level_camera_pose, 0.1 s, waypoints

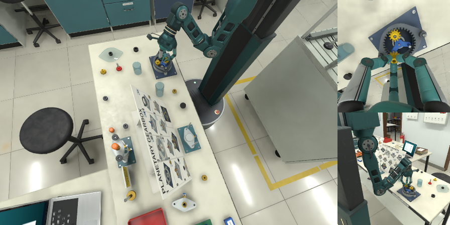R 26 687 603, -1 100 0, 67 1 74, 10, tips 0 -13 152, 13 7 152, -11 6 152. Base. Camera 787, 6 93 37, 100 -6 0
R506672401499600500567501574010t500500500i500500500m500500500 B500500500

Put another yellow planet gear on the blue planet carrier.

R507673401499600499567501575000t500507497i490494495m510497496 B501500500
